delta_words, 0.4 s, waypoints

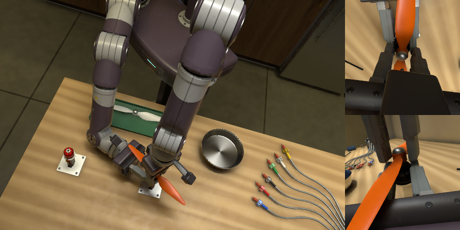R 104 859 313, 79 -12 -61, -61 0 -79, 28. L 104 828 313, 0 100 0, 80 0 61, 32. Base. Camera 1795, 15 84 52, 98 -18 0

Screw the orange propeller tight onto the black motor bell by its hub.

R right 0 tipaway 0 close 10 L right 1 up 12 near 1 ccw 20 B500500500
